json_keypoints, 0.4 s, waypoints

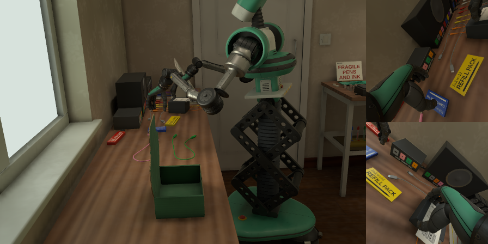R 524 -96 873, -1 2 -100, 94 35 0, 63, tips 15 8 125, 21 86 126, 4 86 126, -13 87 122, -28 89 109. L 519 197 875, 0 1 -100, -97 26 1, 63, tips 15 -8 124, 21 -86 125, 4 -86 125, -12 -87 122, -28 -89 109. Base. Camera -391 1843 1371, 41 -86 -30, -91 -41 -5
{"right": {"points": [525.2, -97.8, 992.6, 485.6, -110.2, 872.7, 563.0, -81.1, 872.6], "thumb": [15.1, 8.3, 124.5], "index": [21.2, 86.1, 125.6], "middle": [3.5, 86.0, 125.5], "ring": [-12.6, 86.7, 122.1], "little": [-27.7, 88.9, 109.1]}, "left": {"points": [519.4, 196.5, 995.2, 478.7, 208.4, 875.4, 559.1, 186.6, 874.9], "thumb": [14.9, -7.8, 124.2], "index": [21.4, -86.1, 125.4], "middle": [4.3, -86.0, 125.4], "ring": [-12.3, -86.9, 121.8], "little": [-27.8, -88.8, 108.8]}, "base": [0.0, 0.0, 0.000]}

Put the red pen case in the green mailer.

{"right": {"points": [512.5, 23.7, 955.0, 464.2, 14.0, 835.5, 558.3, 35.7, 834.6], "thumb": [15.2, 1.6, 124.4], "index": [21.2, 92.7, 125.5], "middle": [3.6, 92.3, 125.4], "ring": [-12.6, 92.9, 121.9], "little": [-27.1, 93.5, 107.5]}, "left": {"points": [598.7, 308.5, 966.2, 551.9, 311.2, 846.3, 644.9, 319.3, 846.5], "thumb": [15.0, -2.4, 124.1], "index": [21.3, -90.9, 125.2], "middle": [4.3, -91.0, 125.3], "ring": [-12.2, -91.8, 121.7], "little": [-27.3, -93.5, 108.1]}, "base": [0.0, 0.1, 0.000]}
